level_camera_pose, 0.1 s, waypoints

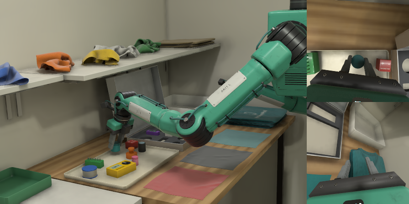R 323 479 2052, -35 59 73, 26 -69 68, 49. L -179 539 1682, -28 93 24, 64 0 76, 38. Base. Camera 585, -1 21 98, 100 4 0
R581620763465559573526431568049 L455635671472593524564500576038 B500500500

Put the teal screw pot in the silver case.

R581620763464559573525431568049 L456632671472593524564500576032
